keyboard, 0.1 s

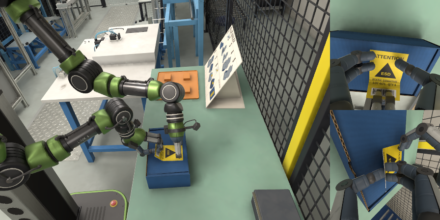R -90 691 590, 71 70 2, 70 -71 1, 0, tips 0 -6 129, 12 6 130, -12 5 130. L -17 702 595, 1 100 2, 1 2 -100, 35, tips 0 27 130, 12 -25 131, -12 -25 131. Base. Camera 788, -6 64 77, 100 10 0

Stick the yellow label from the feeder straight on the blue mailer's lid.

L> f2 x1
